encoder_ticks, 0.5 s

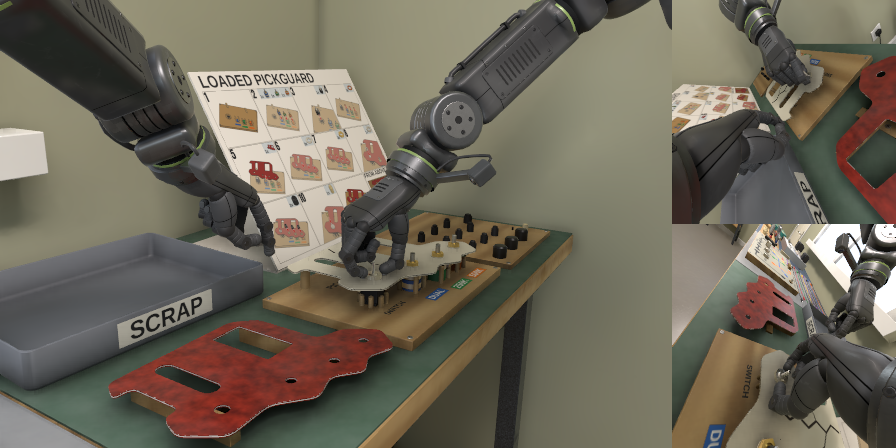R joints 81 19 -125 91 94 -13 -20, 435 38 30, 1 6 -100, 9 99 6, 8, tips 14 25 91, 15 55 92, 5 36 62, -9 33 55, -18 33 50. L joints 71 55 -103 97 98 -30 -48, 496 191 66, 13 4 -99, -27 96 0, 0, tips 28 -66 80, 24 -92 102, 5 -33 54, -8 -32 50, -19 -32 46. Torso joints 849. Base. Camera -68 461 273, 78 -57 -26, -59 -81 1
2969,2264,621,3084,3119,1905,1818,8,14,25,91,15,55,92,5,36,62,-9,33,55,-18,33,50,2861,2677,881,3146,3160,1711,1506,0,28,-66,80,24,-92,102,5,-33,54,-8,-32,50,-19,-32,46,849,0,0,2048

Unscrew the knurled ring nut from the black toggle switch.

2844,2280,825,2981,3336,1637,1327,5,14,26,90,15,54,92,5,36,63,-8,34,55,-17,33,50,2860,2677,880,3146,3160,1712,1505,0,27,-66,80,24,-92,102,5,-33,54,-8,-32,49,-18,-32,46,850,0,0,2048
